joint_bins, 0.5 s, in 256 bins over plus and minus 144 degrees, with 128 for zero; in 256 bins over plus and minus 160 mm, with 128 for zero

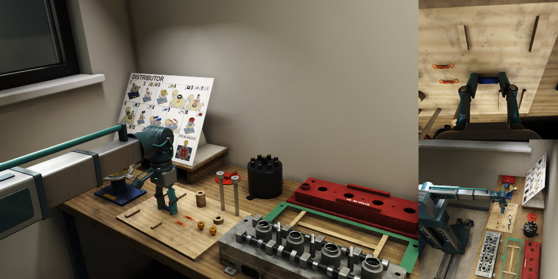R joints 83 87 124 124 0 -87 10, 139 -702 24, 0 0 -100, 100 -4 0, 43. Torso joints 654. Base. Camera -609 -66 587, 62 -71 -34, -77 -63 -8

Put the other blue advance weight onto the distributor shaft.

125 132 132 132 128 124 105 91 128 128 128 128
